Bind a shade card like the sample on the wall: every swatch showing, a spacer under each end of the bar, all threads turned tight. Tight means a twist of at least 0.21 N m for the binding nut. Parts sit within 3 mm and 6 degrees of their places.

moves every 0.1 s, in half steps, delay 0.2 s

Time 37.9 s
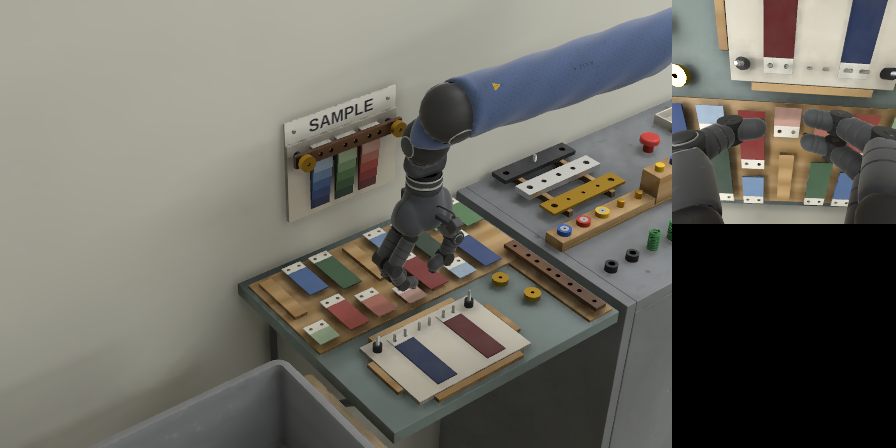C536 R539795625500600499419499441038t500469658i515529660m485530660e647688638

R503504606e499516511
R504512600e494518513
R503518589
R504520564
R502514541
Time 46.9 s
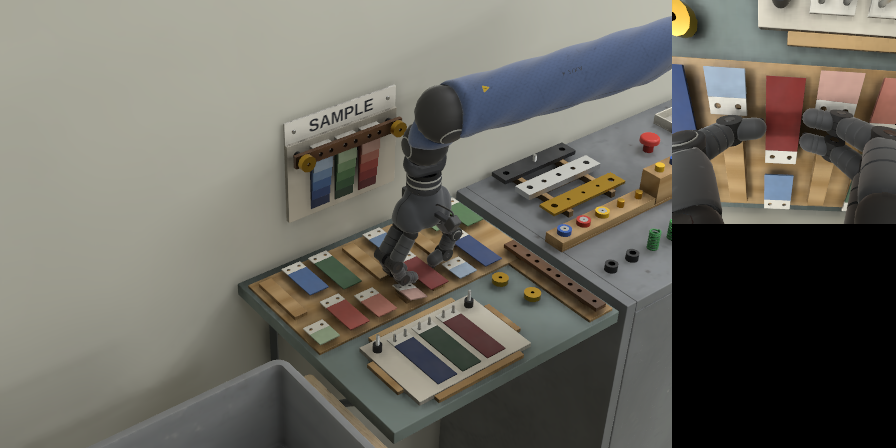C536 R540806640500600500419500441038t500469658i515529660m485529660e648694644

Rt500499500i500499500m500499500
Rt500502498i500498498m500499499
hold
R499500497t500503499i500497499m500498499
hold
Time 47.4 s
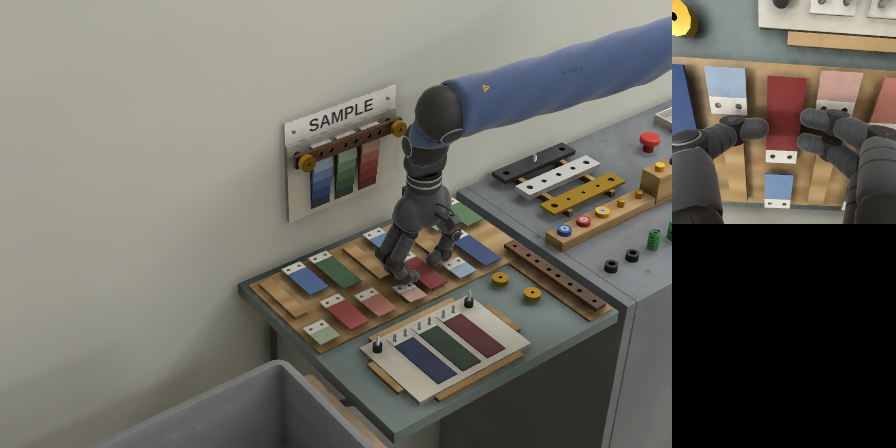C536 R540806640500600500419500441032t500472659i515526660m485526660e648694644

hold
hold
R499484497
R501466494e504484488
R509448478e512472481
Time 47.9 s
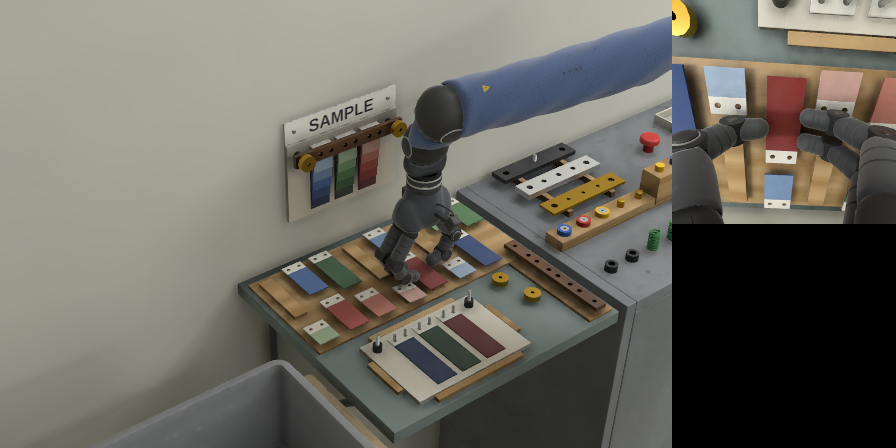C536 R540806640500600500419500441032t500472658i515526660m485526659e648694644

R519440458
R530458432
R536484411
R540500402e522494500
R540502402e520492496
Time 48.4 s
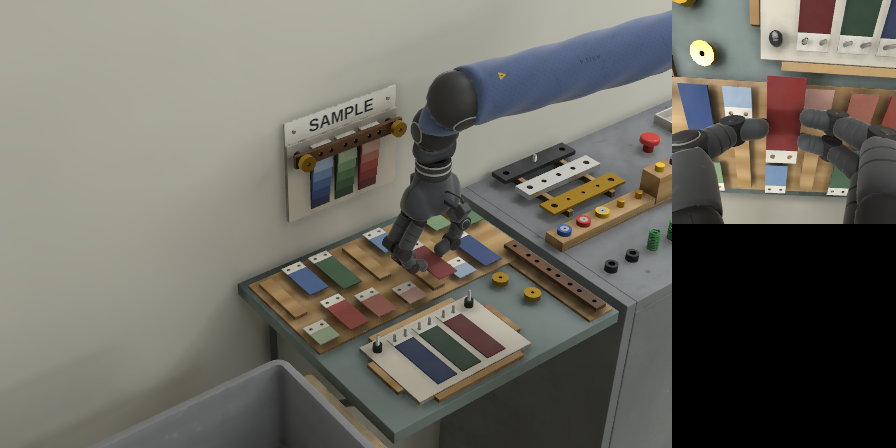C536 R544795632500600500419500441032t500472658i515526660m485526660e653688640

R539502405e516496499
R535502417e511500501
R525502437e507502504
R515502456e503504504
R506500479
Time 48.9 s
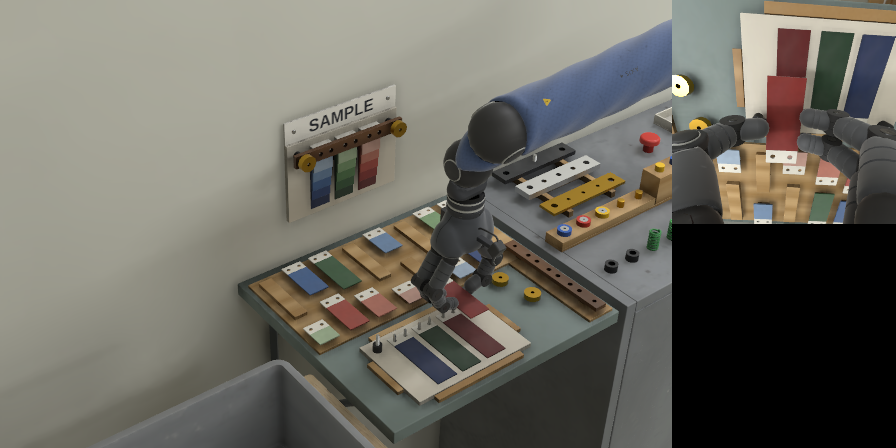C536 R555795607500600501419500441032t500472658i515526660m485526660e658685639

R502498492
hold
hold
R499508497
R499520497500498500500
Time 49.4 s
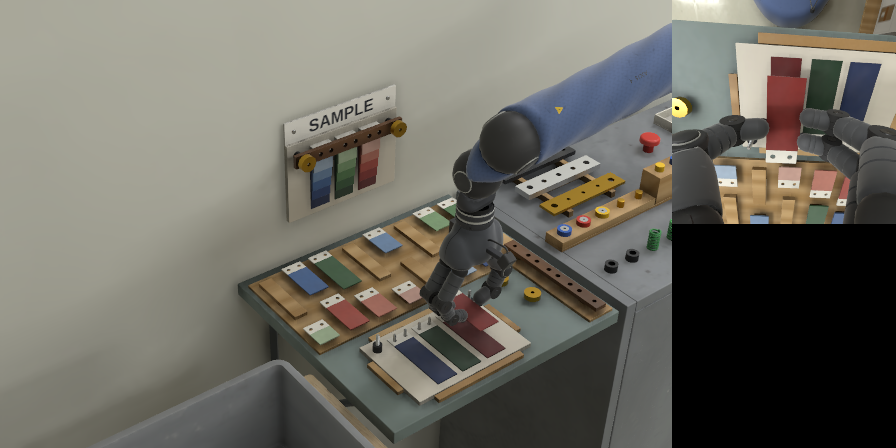C536 R557796602500600500419500441032t500472658i515526660m485526660e658685639

R501526498
R502524496
R502518496
R499514497
R499512497
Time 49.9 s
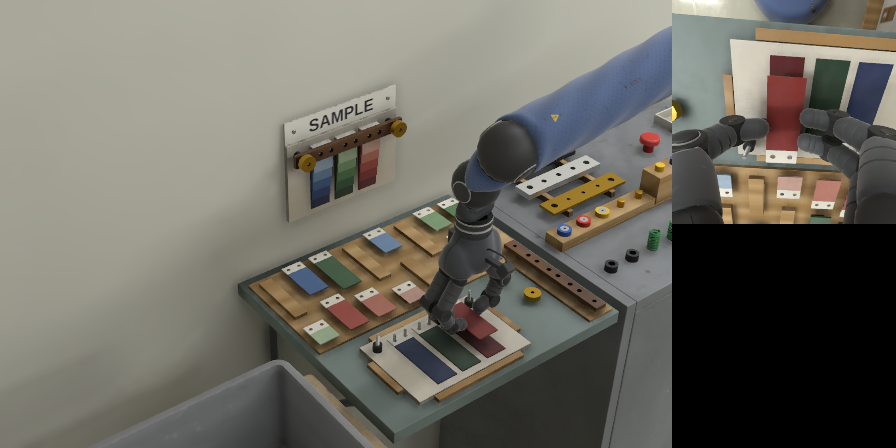C536 R557801602500600500420500440032t500472658i515526660m485526660e657688641

R499512497i500498500m500498500
R499508497t500501500i500499500m500499500
Rt500499500i500501500m500501500
Rt500497500i500502500m500502500
Ri500503500m500503500
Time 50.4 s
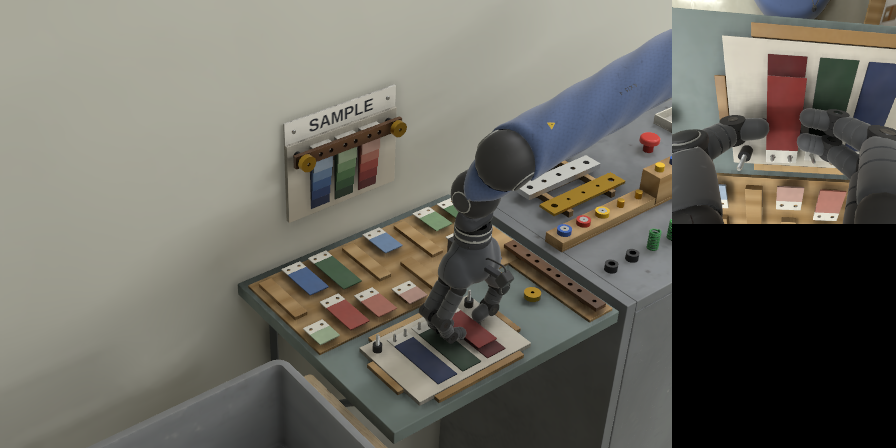C536 R557805602500600500420500440032t500472659i515526660m485526660e655690642

hold
hold
R501482498e508490493
R502464501
R504448520
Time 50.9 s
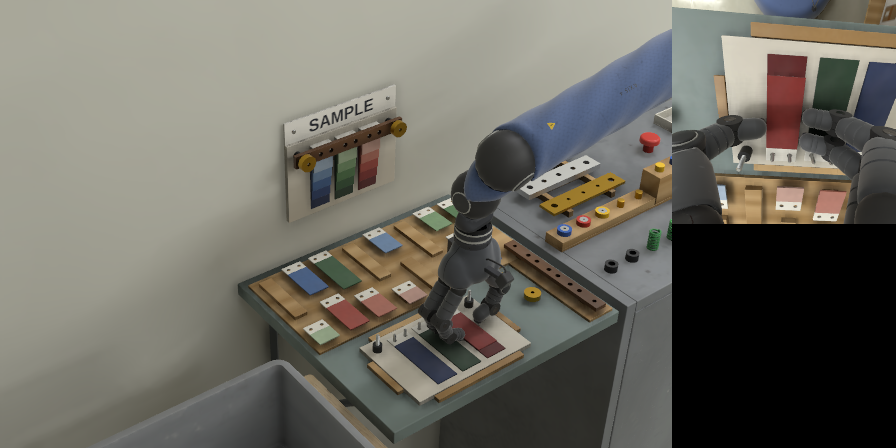C536 R557805602500600500420500440037t500469659i515529660m485529660e655690642

R506446546
R513464576e541498503
R517488596e539508511
R517500605e535516515
R514502606e528518516
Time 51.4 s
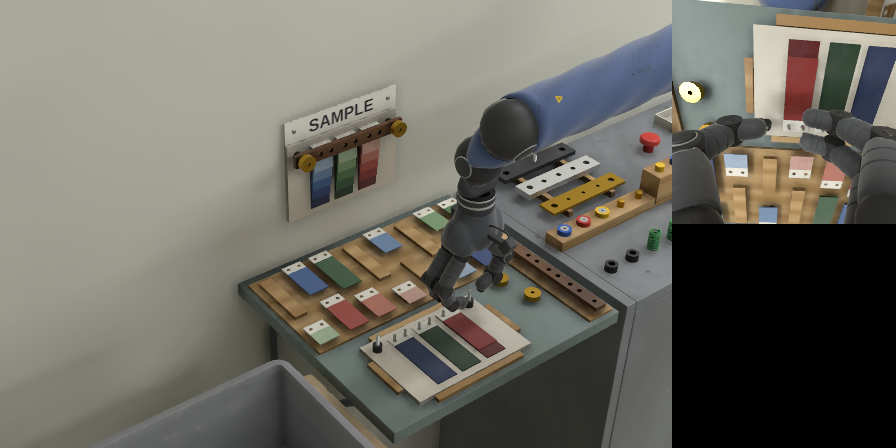C536 R559795612500600500420500440038t500469659i515529660m485529660e664687640

R515502604e524518514
R518504603e520516514
R516512598e515518514
R512520587
R509520563
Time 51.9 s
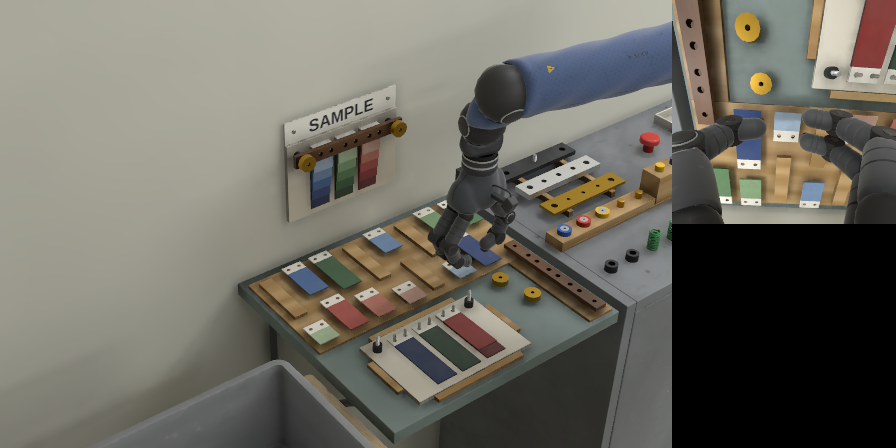C536 R563796641500600499420499440038t500469659i515529660m485529660e672691644

R505514538
R503506517
hold
hold
hold
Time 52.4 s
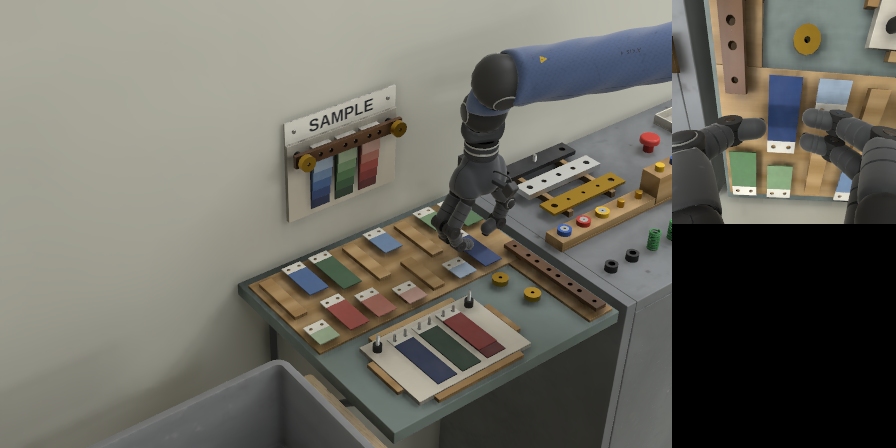C536 R565800657500600499420499440038t500469659i515529660m485529660e674695647

R499510497
R499524497
R499524497500502500500
R500516496
R502508496
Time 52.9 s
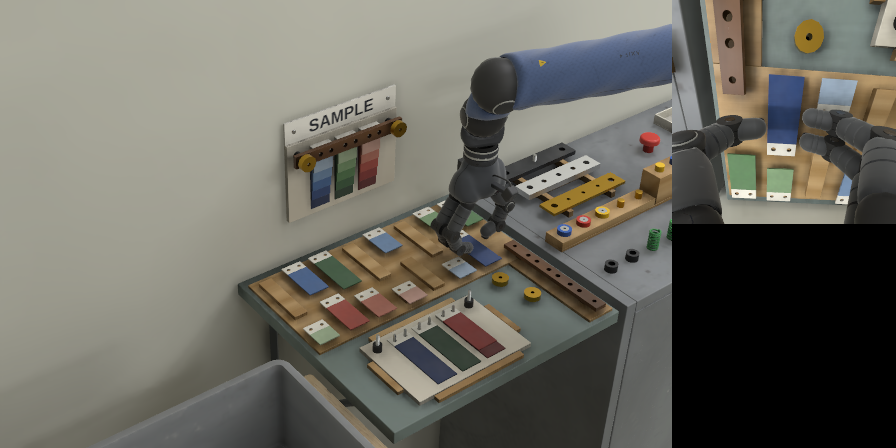C536 R565803657500600500420500440038t500469659i515529660m485529660e673696648

hold
R499498497
Rt500506500i500495500m500496500
Rm500495500
Ri500495500m500495500
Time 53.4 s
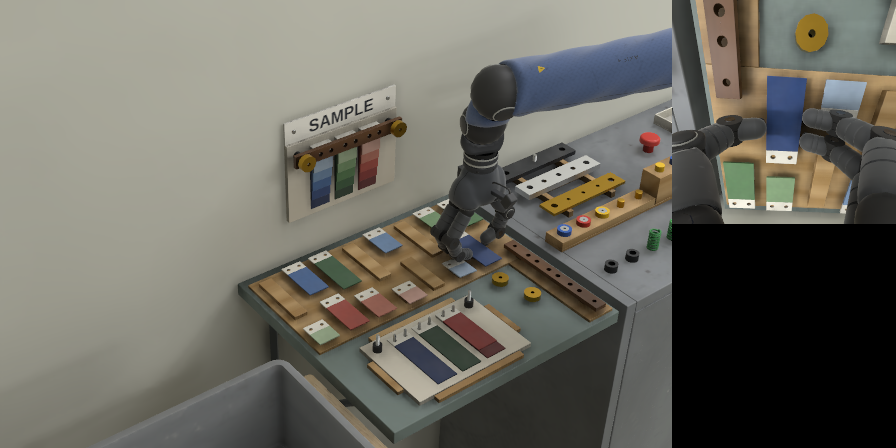C536 R565806657500600500419500441038t500469659i515529660m485529660e673698649

Rt500501499i500499499m500499499
Rt500502498i500498498m500499499
Rt500503498
Ri500497499m500498499
Rm500498500
